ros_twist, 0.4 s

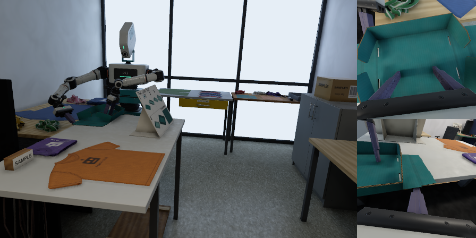R 653 -190 -19, 28 77 -57, 94 -34 0, 0. L 471 -35 18, 0 -35 -94, -100 0 0, 110. Base. Camera 2278 708 480, -96 -11 -24, -12 99 4

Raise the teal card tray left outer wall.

right_twist: {linear: {x: 0.012, y: 0.001, z: 0.029}, angular: {x: 0.00, y: 0.00, z: 0.00}}
right_gripper: {position: 0.000}
left_twist: {linear: {x: 0.000, y: 0.000, z: 0.000}, angular: {x: 0.00, y: 0.00, z: 0.00}}
left_gripper: {position: 0.110}
cmd_vel: {linear: {x: 0.000, y: 0.000}, angular: {z: 0.000}}
